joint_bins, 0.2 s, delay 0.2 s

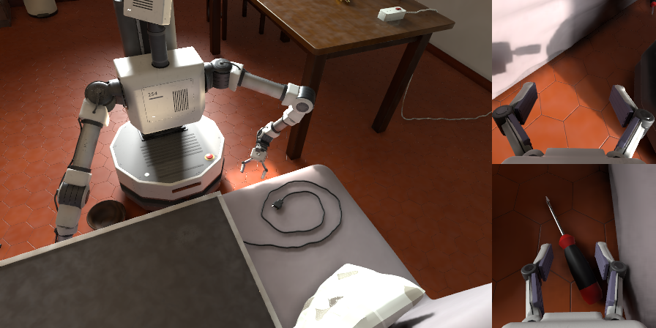R joints 56 30 35 59 -76 15, 427 -400 31, -3 77 -64, 100 4 -1, 59. L joints 82 53 118 98 -65 -38, 305 324 185, 60 -60 -53, -71 -71 0, 96. Torso joints 130. Camera 1263 -254 1465, -59 33 -73, 43 90 7

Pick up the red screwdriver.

128 128 128 128 128 128 158 128 128 128 128 128 128 255 128
